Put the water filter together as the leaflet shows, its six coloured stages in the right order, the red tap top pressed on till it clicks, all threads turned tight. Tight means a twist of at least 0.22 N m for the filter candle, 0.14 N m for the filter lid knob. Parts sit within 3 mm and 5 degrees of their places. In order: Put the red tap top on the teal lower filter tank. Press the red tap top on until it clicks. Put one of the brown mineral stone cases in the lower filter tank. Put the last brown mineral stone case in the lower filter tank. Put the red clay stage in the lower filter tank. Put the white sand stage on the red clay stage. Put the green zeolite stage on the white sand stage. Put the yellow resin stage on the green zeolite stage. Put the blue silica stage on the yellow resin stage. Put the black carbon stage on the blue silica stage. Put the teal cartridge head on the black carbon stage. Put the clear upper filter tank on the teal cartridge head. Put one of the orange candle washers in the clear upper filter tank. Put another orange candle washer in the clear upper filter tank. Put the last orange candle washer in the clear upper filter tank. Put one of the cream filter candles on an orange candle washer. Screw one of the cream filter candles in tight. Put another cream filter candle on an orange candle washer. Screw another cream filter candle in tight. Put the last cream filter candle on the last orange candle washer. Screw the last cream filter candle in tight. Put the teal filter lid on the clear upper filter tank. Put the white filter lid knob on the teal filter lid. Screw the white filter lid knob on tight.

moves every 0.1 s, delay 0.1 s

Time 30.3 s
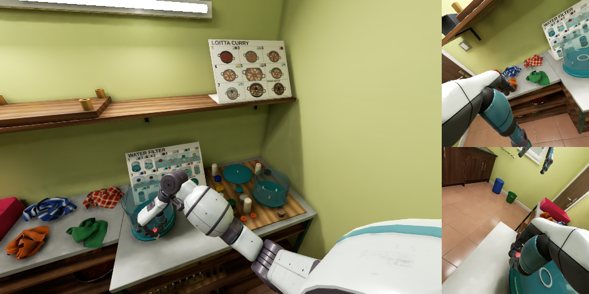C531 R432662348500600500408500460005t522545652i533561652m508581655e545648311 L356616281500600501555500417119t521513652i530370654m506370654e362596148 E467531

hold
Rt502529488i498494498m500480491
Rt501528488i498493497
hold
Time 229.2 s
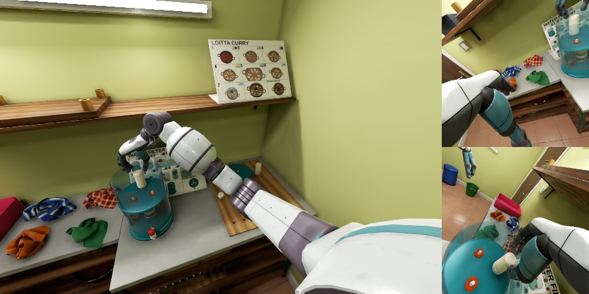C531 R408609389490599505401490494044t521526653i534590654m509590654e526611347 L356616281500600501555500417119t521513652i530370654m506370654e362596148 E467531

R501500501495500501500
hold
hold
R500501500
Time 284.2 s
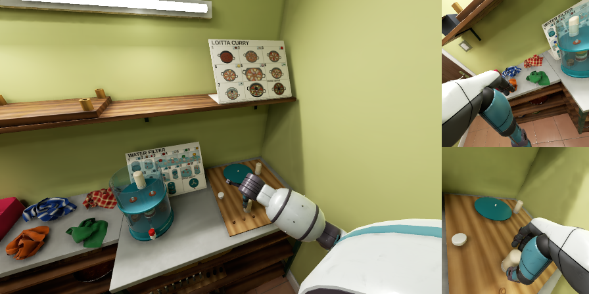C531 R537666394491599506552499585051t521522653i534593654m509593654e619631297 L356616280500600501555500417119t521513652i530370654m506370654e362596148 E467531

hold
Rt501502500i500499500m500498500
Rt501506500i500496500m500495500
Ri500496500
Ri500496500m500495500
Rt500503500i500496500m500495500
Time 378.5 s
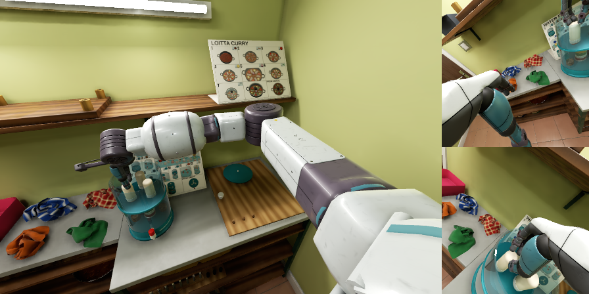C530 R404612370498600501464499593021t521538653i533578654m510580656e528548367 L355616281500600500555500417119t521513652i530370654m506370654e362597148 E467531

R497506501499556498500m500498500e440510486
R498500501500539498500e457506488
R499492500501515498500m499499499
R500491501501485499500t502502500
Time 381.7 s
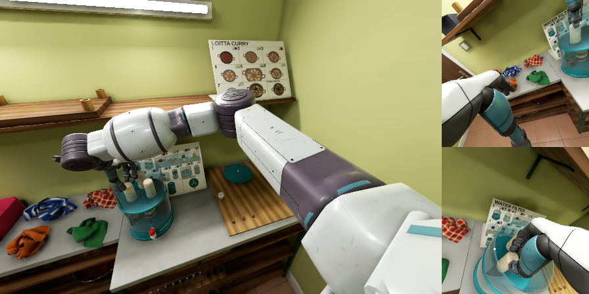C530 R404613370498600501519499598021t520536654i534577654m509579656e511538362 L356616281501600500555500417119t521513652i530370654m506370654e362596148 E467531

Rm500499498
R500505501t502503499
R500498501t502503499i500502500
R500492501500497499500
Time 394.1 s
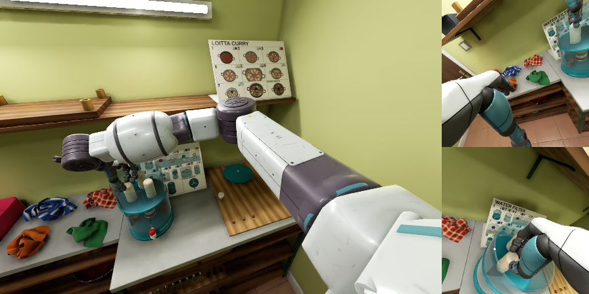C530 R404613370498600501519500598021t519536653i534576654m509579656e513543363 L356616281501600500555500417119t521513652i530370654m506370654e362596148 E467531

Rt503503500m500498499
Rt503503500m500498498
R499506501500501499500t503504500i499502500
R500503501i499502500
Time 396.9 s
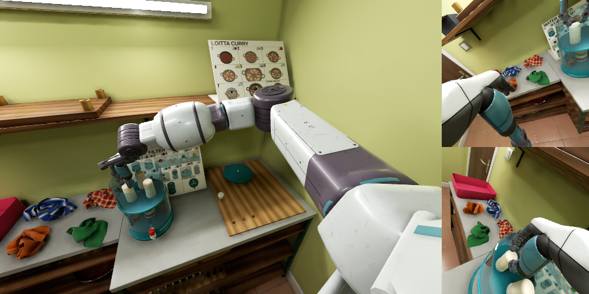C530 R405612370498600501427497568020t522538653i534578654m509579654e538536368 L356616281501600500555500417119t521513652i530370654m506370654e362597148 E467531

R499509497499549498500e455502494
R498509498499554498500i499499500e445504491
R498507500499557498500e440506487
R498507501499549498500m500498499e447509486
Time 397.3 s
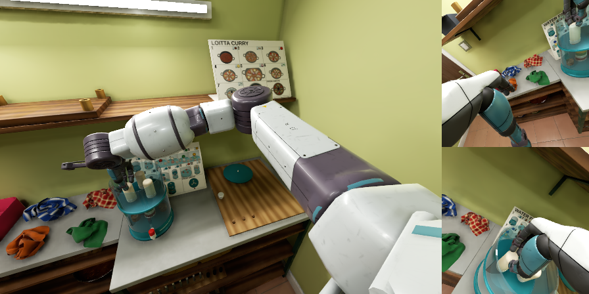C530 R404613370497600500496500600020t521537653i533577654m509579656e518537365 L356616281500600500555500417119t521513652i530370654m506370654e362596148 E467531

R499507501500527497500
Rm500499499
R500506501500502499500m500499499
Rt503502500i501502501
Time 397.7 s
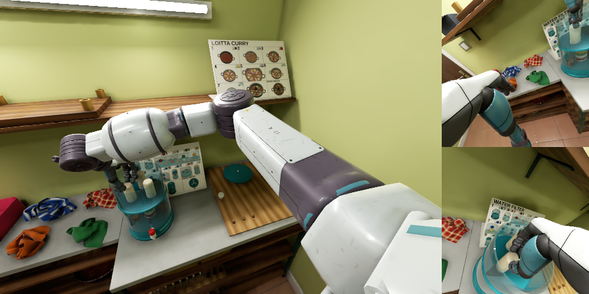C530 R404613370499600501519500598021t520537653i533577654m509579656e511538362 L356616281500600501555500417119t521513652i530370654m506370654e362596148 E467531

Rm500498498
R500503501t503503500i501503501
R500496501
R500491501500491500500
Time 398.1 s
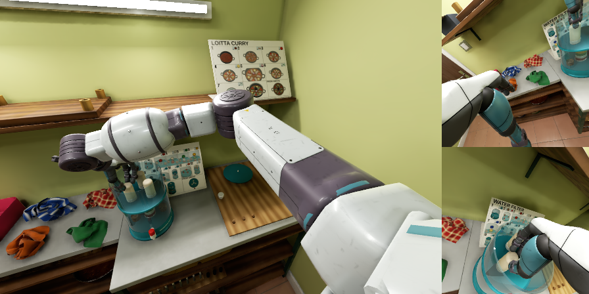C530 R404612370499600500519500598021t521537653i534579655m509579654e511538362 L356616281501600501555500417119t521513652i530370654m506370654e362596148 E467531

R500492501500469500500t502503500e530489508
R502497500500451500500t500501500i500499499m500500501e548491511
R504500500500445501500t499499500m500501501
R503500501500447501500e552501509
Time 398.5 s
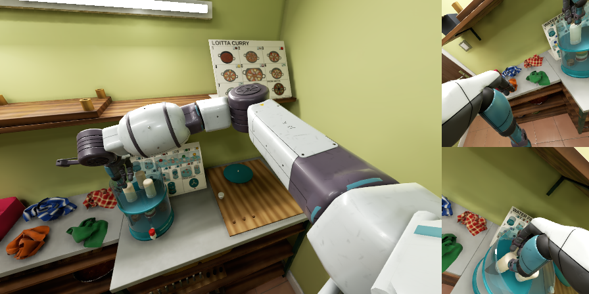C530 R404610370500600501459499591018t523539653i534578654m509577655e528535366 L355616281500600501555501417119t521513652i530370654m506370654e362596148 E467531

R502502502500453501500t499499500
R500501501499458501500e531495504
R499502501499462501500e522494502
R500500501499467502500
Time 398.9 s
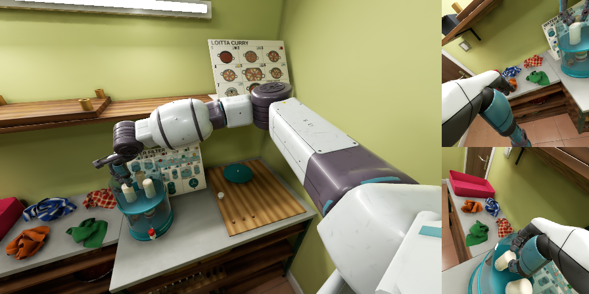C531 R405610370501600502412500547019t522538653i534578654m509578655e541533368 L356616280501600501555500417119t521513652i530370654m506370654e362596148 E467531

R500499501499470502500
R501501502499471501500
R500503502499475500500e501511501
R499511501499486500500
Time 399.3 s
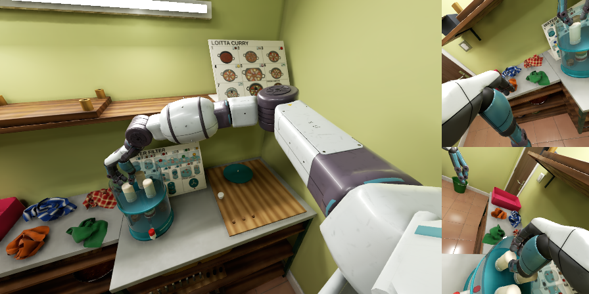C531 R405610371499600502400499506019t522538653i534578654m509578655e543536368 L356616281500600501555500417119t521513652i530370654m506370654e362596148 E467531

R499515500
R500511499
R502510499499504499500
R502509499499514499500i499500501m501503502e498485499
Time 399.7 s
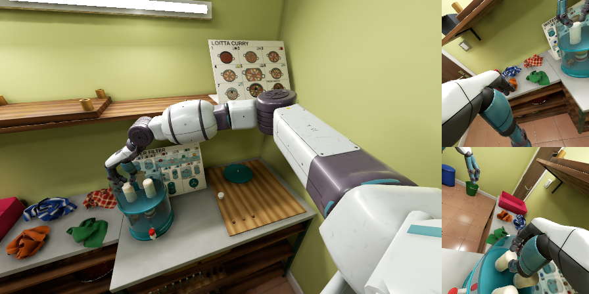C530 R404612371498600502400498505018t522538653i534578654m509576653e543538369 L356616281501600501555500417119t521513652i530370654m506370654e362596148 E467531

R503509498499523499500e496478498
R504509497499527498500m501503503e495484498
R504510498499529498500e492493499
R503510498499532499500e487498499
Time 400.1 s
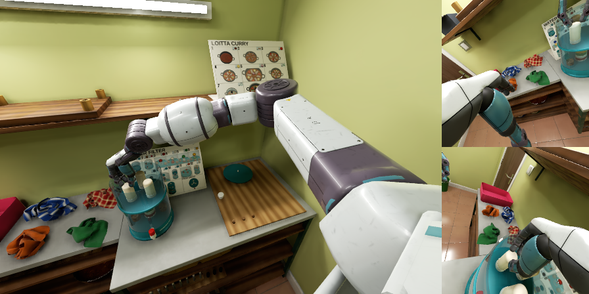C530 R405612371498600502409498541020t522538653i533579655m509579654e542531368 L356616281501600501555500417119t521513652i530370654m506370654e362597149 E467531

R502510498499535499500e481501499
R501510498499537498500e474502498
R499510498498543498500e463502495
R498510498498550498500m500501503e451502492
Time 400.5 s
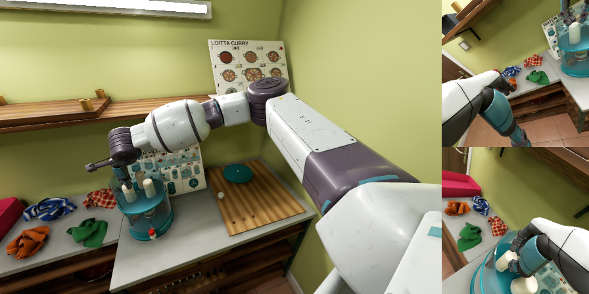C530 R404612370498600501445498584020t522538653i533578655m509578654e531530367 L356616281500600500555500417119t521513652i530370654m506370654e362597148 E467531

R498510499499555498500i500499500e443505489
R497507500500557498500i500498499e440509486
R498506501500542498500m499499500e456509487
R499506501500518498500m499499499e478505493
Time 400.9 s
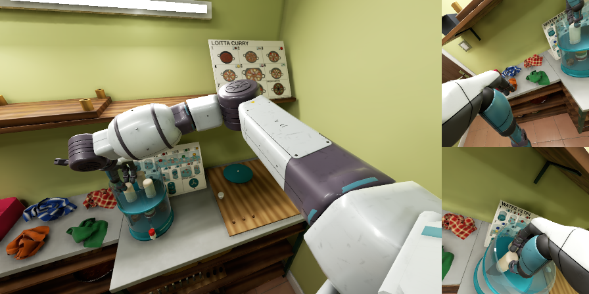C530 R404613370498600500516500599021t519537653i533577654m509580657e512533362 L356616281500600500555500417119t521513652i530370654m506370654e362596149 E467531

hold
Rt503502500i500501501m500498499
Rt503503500m500498499
R500503500500499499500t503503499m501499498
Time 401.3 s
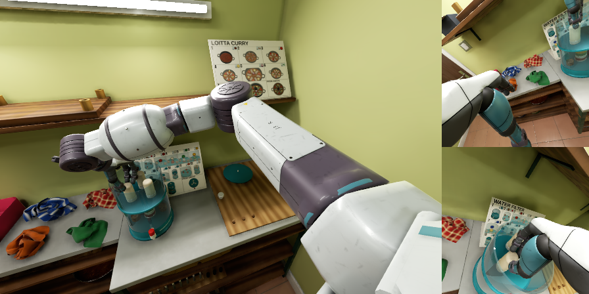C530 R404613370499600501519500598021t520536654i534577654m509578656e510532361 L356616281500600501555500417119t521513652i530370654m506370654e362596148 E467531

R500500501500496500500t503504499i500502500
R500495501500494500500
R500489501501494500500m500498499
R500489501501496500500
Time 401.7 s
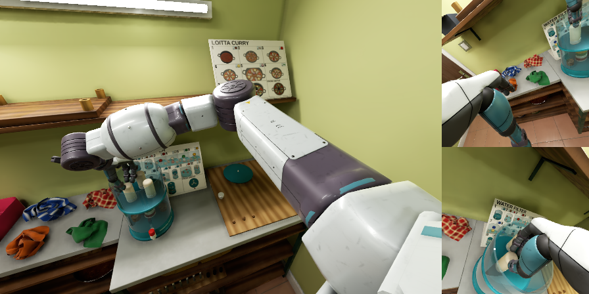C531 R404610370499600501511499599018t523539653i534578654m509578654e512530361 L356616280500600501555500417119t521513652i530370654m506370654e362596148 E467531

R500496500500498500500t499499500
Ri500499500m500500501
R500502500
hold
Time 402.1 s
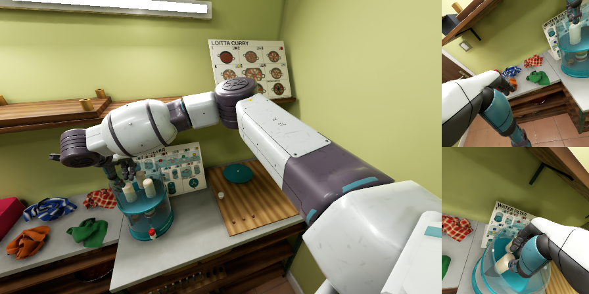C531 R404609370499600501509499600019t522538653i534578654m509578655e513530362 L356616281500600501555500417119t521513652i530370654m506370654e362596148 E467531

hold
R500501500500492501500t499497500i500503500m500503499
R500501500500482502500t499493500i500507500m500507499e520497505
R501501501499473503500t499490500i500510500m500510500
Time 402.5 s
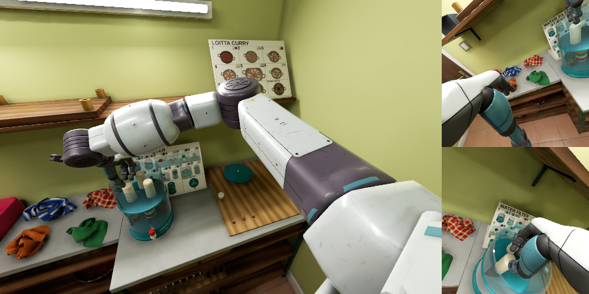C530 R404609370498600501496499600025t522536653i534581654m509580654e517529363 L356616281501600501555500417119t521513652i530370654m506370654e362596148 E467531

R502500501499466503500t500489500i500511500m500511500e541500510
R503501502498461504500t500491500i500508500m500508500
R502500502498459504500t500495500e547506509
R501499502498461504500
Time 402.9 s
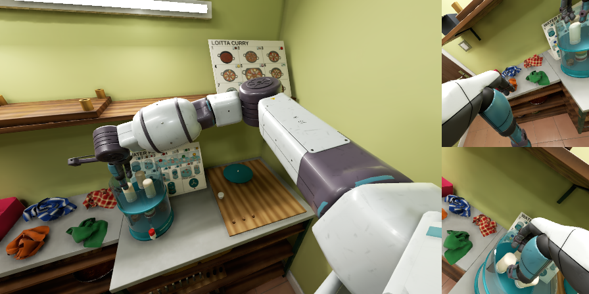C531 R404609370495600498444499583047t521524653i534592654m509592654e534530367 L356616281500600501555500417119t521513652i530370654m506370654e362596148 E467531

R500499501497466504500e530506503
R499499502497474503500
R499499502498482502500
R500502501499491501500
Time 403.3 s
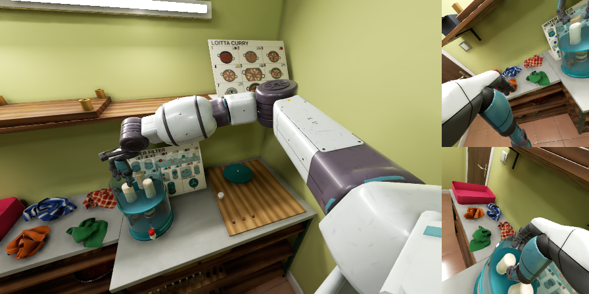C531 R404609371495600493416499554048t521524653i534592654m509592654e543532368 L355616281500600501555500417119t521513652i530370654m506370654e362596148 E467531

hold
R500500500499500501500
hold
hold
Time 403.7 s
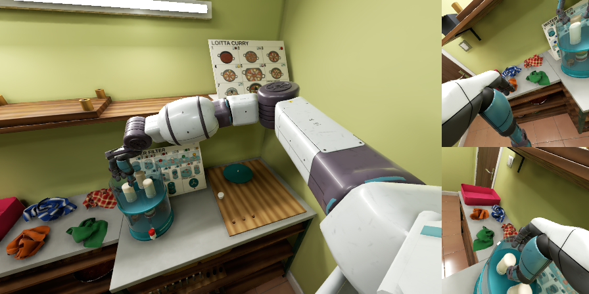C531 R404609371494599492415499552048t521524653i534592654m509592654e544533368 L356616281500600501555500417119t521513652i530370654m506370654e362596148 E467531

hold
R499509499
R499517498
R499520498e495507501
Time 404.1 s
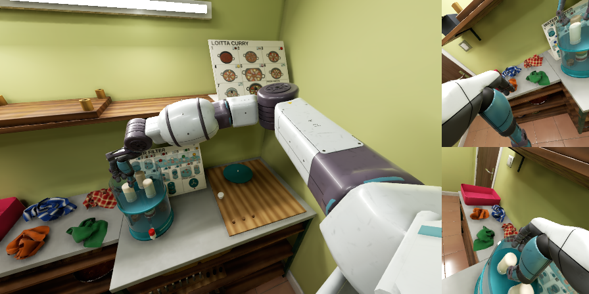C530 R404613370494599492415499552048t521524653i534592654m509592654e543535368 L356616281500600500555500417119t521513652i530370654m506370654e362597148 E467531

R499516499
R499509499
R500503500
hold
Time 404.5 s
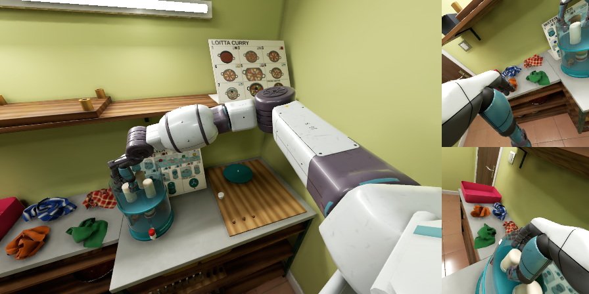C531 R404617370494599492415499552048t521524653i534592654m509592654e542536368 L356616281500600501555500417119t521513652i530370654m506370654e362596148 E467531

hold
Rt500503500i500499500m500499500
R500500500500499500500t500506500i500496500m500496500
R500500500
R500500500500500500500t500504500i500496500m500496500
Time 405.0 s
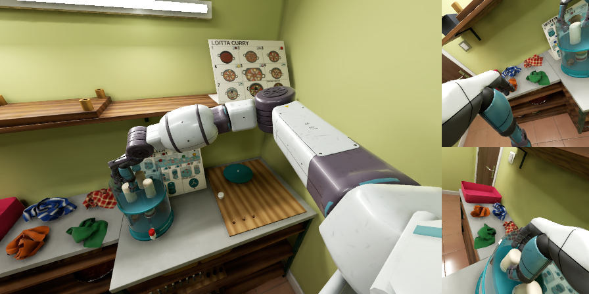C531 R404617370494599492414499551041t521528653i534590654m509590654e543537368 L356616281500600501555500417119t521513652i530370654m506370654e362596148 E467531

Rt500503500i500496500m500496500
Rt500503500i500496500m500496500
Rt500503500i500496500m500496500
Rt500498500i500496500m500496500
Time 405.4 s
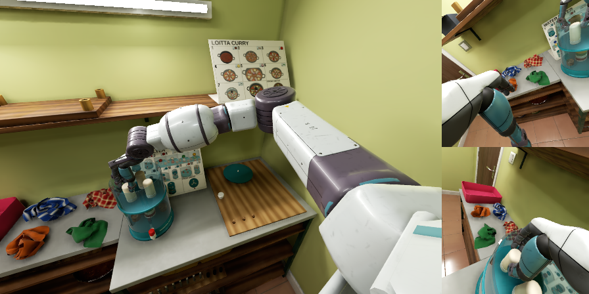C531 R404617370494599492414499552033t521531653i534585655m509584654e542537368 L356616281500600501555500417119t521513652i530370654m506370654e362596148 E467531

Rt501504499i500498499m500498499
R500501500t502518496i499493498m499493497
R500503500t503530491i498488496m499488495
R500504500t503532489i498486496m499486495
R500506501t503532489i498485496m499486495
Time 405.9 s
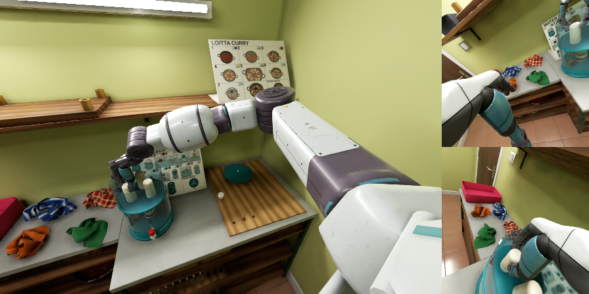C530 R404617370494599492414499552029t521533652i533583654m509583653e542537368 L356616281500600501555500417119t521513652i530370654m506370654e362596148 E467531

R500507501500502499500t503531490
R500507501500508499500
R500507501499514500500
R500507501499517500500
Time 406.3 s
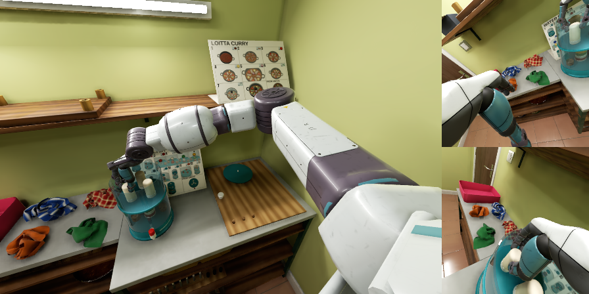C530 R404617370493599492419499558028t521534652i533583654m508583653e541538369 L356616281500600501555500417119t521513652i530370654m506370654e362597148 E467531

R500507501500518499500e490501499
R500507501500519499500e487499499
R500507500500517499500
R500507501500511499500
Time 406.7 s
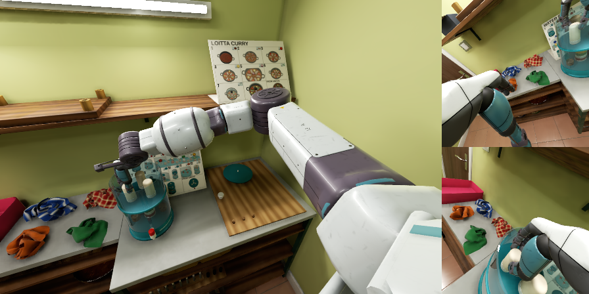C530 R404617370491599494437499577028t520534652i533583654m508583653e537538368 L356616281500600500555500417119t521513652i530370654m506370654e362597148 E467531

hold
hold
hold
hold
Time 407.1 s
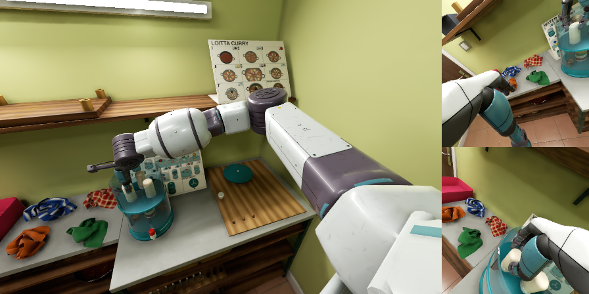C530 R403617370490599494441499581028t520534652i533583654m508583653e536538368 L356616281500600501555500417119t521513652i530370654m506370654e362596148 E467531

R500507501500506499500
R501507501500512499500
R500507501500513500500
R500507501500512500500
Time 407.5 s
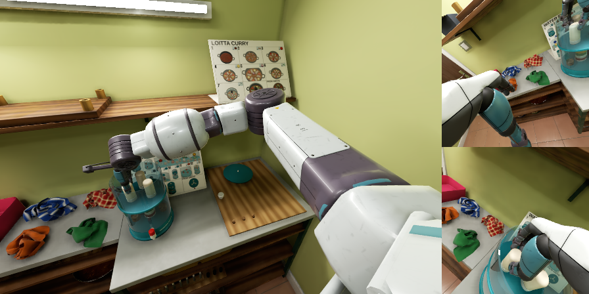C530 R404617370490599496452499588028t519534652i534582654m508583653e534538368 L356616281500600501555500417119t521513652i530370654m506370654e362596148 E467531

R501507501500508499500
hold
Rt507531490m500485495
hold
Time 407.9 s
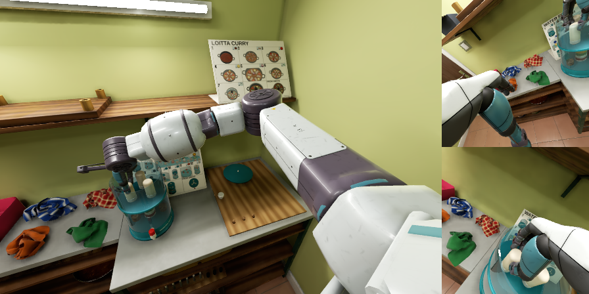C530 R404617370490599497458499591028t519534652i534582654m509584654e532538368 L356616281500600501555500417119t521513652i530370654m506370654e362596148 E467531

hold
Rt503516496i499493498m499492498
R500507501499500500500t499500500i499500500m499500500
Ri500501500
R501507501t500499500m500501500
Ri500501500
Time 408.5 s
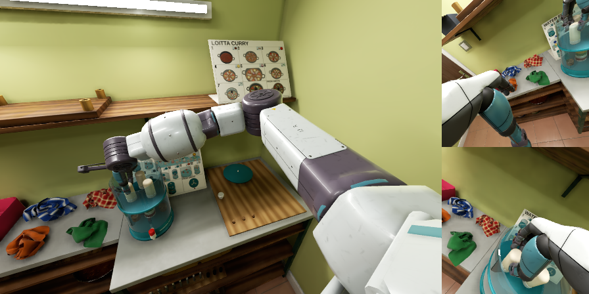C530 R404618370490599496458499591032t518532653i534584654m508585654e532539367 L356616281501600501555500417119t521513652i530370654m506370654e362596148 E467531

R501500501i500501500m500501500
R500491500t500496500i500505500m500505500e499491499
R500483500501501499500t502494500i500507500m500506500
R500480499501501498500t502493500
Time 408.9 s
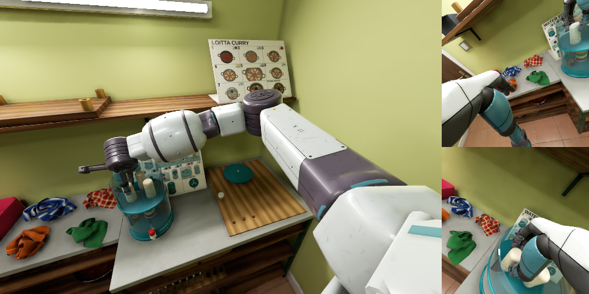C531 R404616370490599496458499591038t519529653i534587654m508588654e533536367 L356616280500600501555500417119t521513652i530370654m506370654e362596148 E467531

R499484498501500496500t502497500i500501500m501501500
R498490499503500493500
R498496499503500493500t501501501
R499500499502500495500
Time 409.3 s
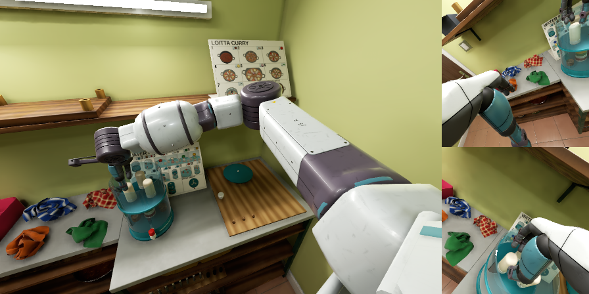C531 R404609369497600500459499591045t521525653i534590654m509590654e528531366 L356616281500600501555500417119t521513652i530370654m506370654e362596148 E467531

Rm500500501
hold
hold
R501501500500489500500t500502500m500498500e511498501
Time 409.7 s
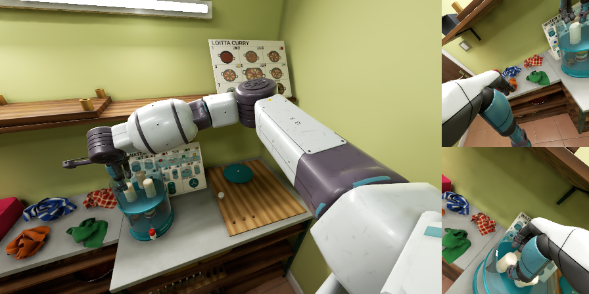C531 R404609369500600501458499591044t521526654i534590654m509590655e527531366 L356616281500600501555500417119t521513652i530370654m506370654e362596148 E467531

R500501500500477500500t500506500i500496501m500495500
R501500501500469500500t500509500i500493501m500492500
R502502501499466500500t500507500i500490500m500494500e527504504
R501501501499467501500t500505500i500494500m500494500
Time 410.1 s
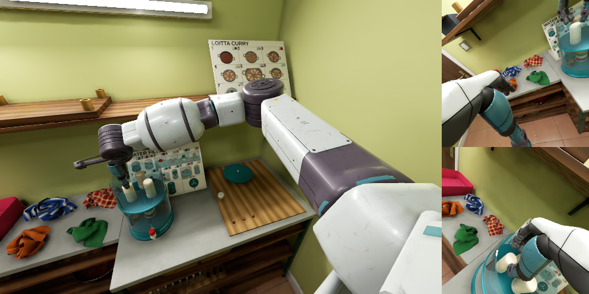C530 R404610370501600501429499571032t521532654i534585655m509584655e536532367 L356616281501600501555500417119t521513652i530370654m506370654e362597148 E467531

R500499501499472502500t500504500i500495500m500495500e517501502
R500501501499484501500t500503499i499498499m500497499
R499500500500494501500t501512497i499493498m499494498
Rt500501500i500499500m500499500
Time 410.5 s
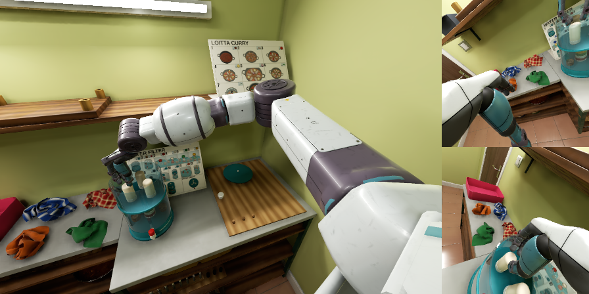C531 R404610370500600501410499544021t522537653i533578654m509579654e541532367 L356616281500600501555500417119t521513652i530370654m506370654e362596148 E467531

Rt500506499i500497500m500497499
R501501500t501510497i499495499m500495498
Rt500497501i500501501m500501501
R500502500
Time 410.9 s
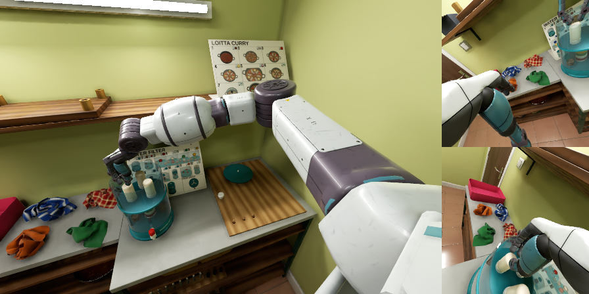C531 R404609370499600501410498544006t522547651i533573653m509574652e541532368 L356616281500600501555500417119t521513652i530370654m506370654e362596148 E467531

R500510500
R500517500i500502500m500502500
R500514500
R501510499499503499500
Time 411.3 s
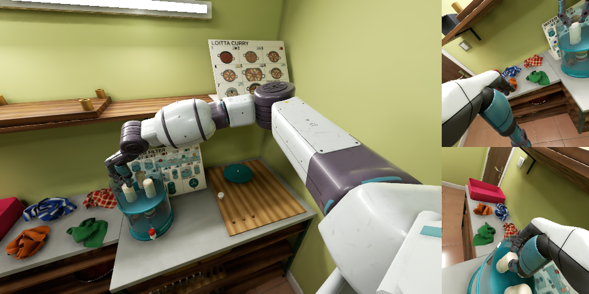C530 R404612370498600502410498544018t522539653i533578655m509577653e541534368 L356616281500600501555500417119t521513652i530370654m506370654e362596148 E467531

R502509498499517499500m500501502e493510501
R502509498499532498500t500499500e484510500
R502509497499540498500m500499502e474506498
R501509497499547498500e461502495
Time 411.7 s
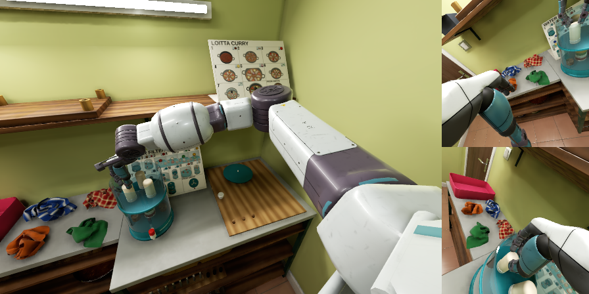C530 R404613370498600501429498570022t521538653i533578655m509582655e535536368 L356616281501600500555500417119t521513652i530370654m506370654e362597148 E467531

R500505498499553499500m500495500e449501491
R499505499500557498500m499494499e442505487
R499505499500558498500t501502499m499492498e439510484
R498505499500559498500t501503499m499491497e440512481
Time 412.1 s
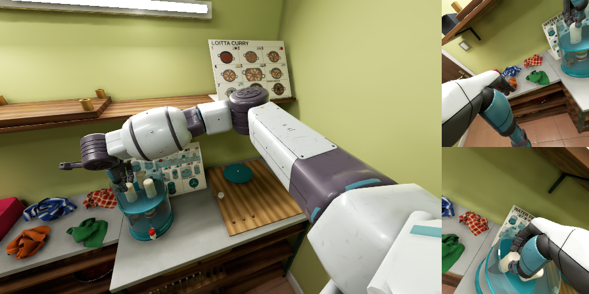C530 R403613369498600500500500600025t520536654i534578655m510584657e513538363 L356616281500600500555500417119t521513652i530370654m506370654e362596148 E467531

R499505500499555498500m499489497e444497478
R499504499500534498500t503503499m499491497e463489483
R500503498500513498500t504507499i500498500m499492497e483494492
Rt503508499i500497499
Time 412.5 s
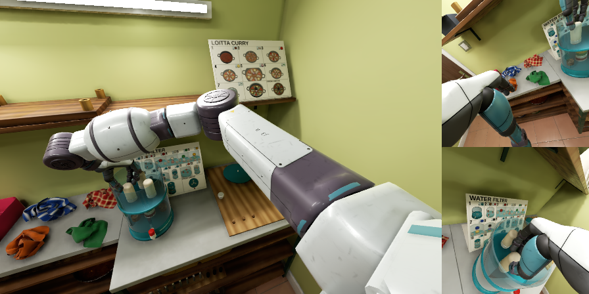C531 R403614370498600501558500581026t519535653i534578655m509584657e499536357 L356616281500600500555500417119t521513652i530370654m506370654e362597148 E467531

Rt503507499m500492497
R500503498500500499500
R499500498500497499500
R499496498500495500500
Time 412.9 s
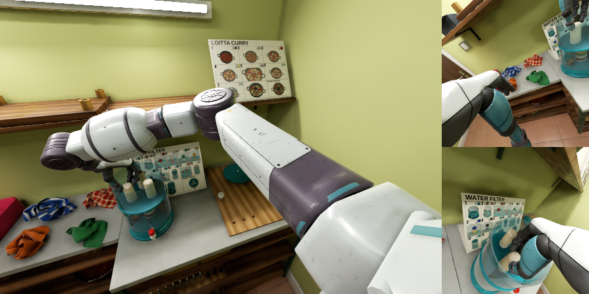C531 R403614370499600501558500581025t520536653i534578654m509583656e499536357 L356616281500600500555500417119t521513652i530370654m506370654e362596148 E467531

R500490499500494500500
R500487499500494500500t500505499i499497499
R499491499500496500500t501503499
R500498499t500497501i500503501m500501501
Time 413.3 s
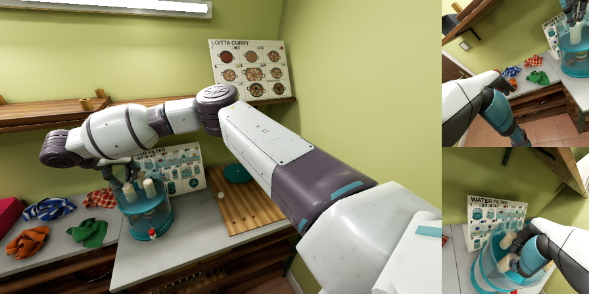C531 R403609369499600501551500586014t521541652i533575654m509576654e501533357 L356616281500600501555500417119t521513652i530370654m506370654e362596148 E467531

R500501500m500502501
hold
hold
hold
